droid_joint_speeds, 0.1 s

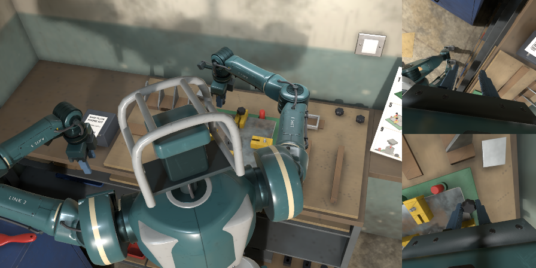R joints 82 29 -84 61 -96 82 -24, 610 -203 106, 8 6 -99, 83 -56 3, 29. L joints 130 63 -122 123 -73 84 128, 366 265 221, 0 0 -100, 96 -27 0, 48. Torso joints 485. Base. Camera -535 24 1280, 65 -8 -76, -22 -97 -9

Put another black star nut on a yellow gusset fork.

[0.02, 0.09, -0.04, 0.38, 0.00, 0.01, -1.20, 1.00, 0.00, 0.00, 0.00, 0.00, 0.00, 0.00, 0.00, 0.56, 0.000, 0.000, 0.000, 0.00]
